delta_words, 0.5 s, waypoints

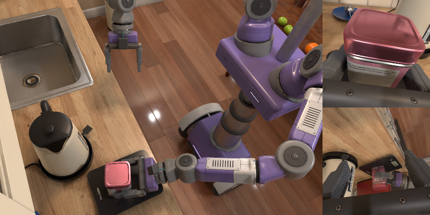R -72 719 611, 5 87 -50, 100 0 10, 94. L -70 835 249, -96 26 -10, -11 0 99, 87. Camera 908, 7 84 53, 100 -8 0

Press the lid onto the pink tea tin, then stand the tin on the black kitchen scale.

R right 0 L right 12 up 1 away 1 tipaway 0 open 7
